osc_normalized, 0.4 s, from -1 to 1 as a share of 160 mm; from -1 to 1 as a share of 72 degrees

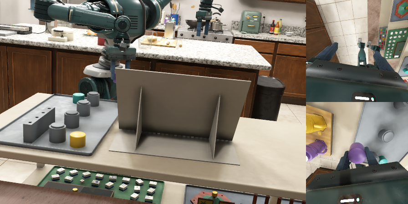R 290 -407 165, -1 -1 -100, -65 -76 1, 46. L 372 282 310, 0 0 -100, 0 -100 0, 110. Base. Camera 1040 -1583 494, -43 85 -29, 88 47 8

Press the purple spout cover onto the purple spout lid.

[0.384, 0.393, 0.153, 0.002, -0.003, 0.030, 0.34, 0.000, 0.000, 0.000, 0.000, 0.000, 0.000, -1.00, 0.000, 0.000, 0.000]
